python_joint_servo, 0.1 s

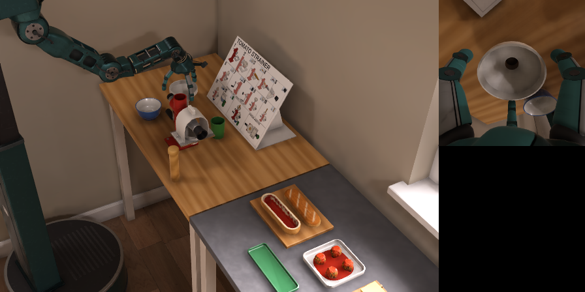R joints 8 40 61 20 -66 149, 649 -46 943, 0 0 -100, -94 -35 0, 146, tips 0 -81 153, 70 41 152, -71 41 153. Torso joints 765. Base. Camera -488 -1812 2335, 47 62 -63, 80 -60 0
arm.servo_j([0.140, 0.694, 1.068, 0.342, -1.153, 2.607])
arm.gripper.move(0.146)
arm.move_thumb(0.000, -0.081, 0.153)
arm.move_index(0.070, 0.041, 0.152)
arm.move_middle(-0.071, 0.041, 0.153)
torso.move(0.765)
base.move(0.000, 0.000, 0.000)

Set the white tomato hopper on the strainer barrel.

arm.servo_j([0.140, 0.694, 1.068, 0.343, -1.152, 2.606])
arm.gripper.move(0.140)
arm.move_thumb(0.000, -0.075, 0.153)
arm.move_index(0.065, 0.038, 0.152)
arm.move_middle(-0.067, 0.039, 0.153)
